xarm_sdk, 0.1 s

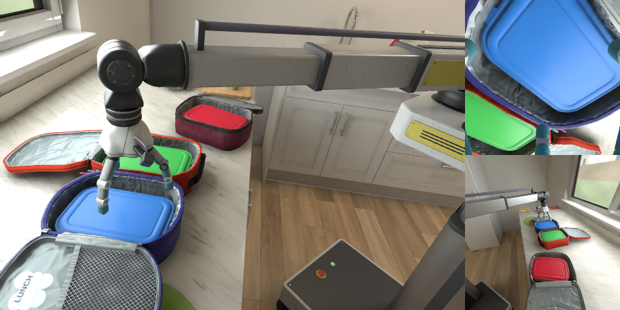R 357 873 138, 0 -1 -100, 53 85 0, 141, tips 0 -79 147, 67 39 146, -68 39 147. Camera -129 1070 554, 60 -59 -54, -64 -76 12
arm.set_servo_cartesian([357.1, 872.5, 137.9, -179.9, 0.4, 148.3])
arm.set_gripper_position(842)
arm.move_thumb(0.0, -78.6, 146.5)
arm.move_index(67.4, 39.0, 146.5)
arm.move_middle(-68.1, 39.3, 146.6)

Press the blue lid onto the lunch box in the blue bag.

arm.set_servo_cartesian([341.6, 826.6, 138.7, -179.5, 0.7, 148.3])
arm.set_gripper_position(850)
arm.move_thumb(0.0, -88.6, 142.5)
arm.move_index(76.4, 44.0, 142.5)
arm.move_middle(-77.1, 44.3, 142.6)
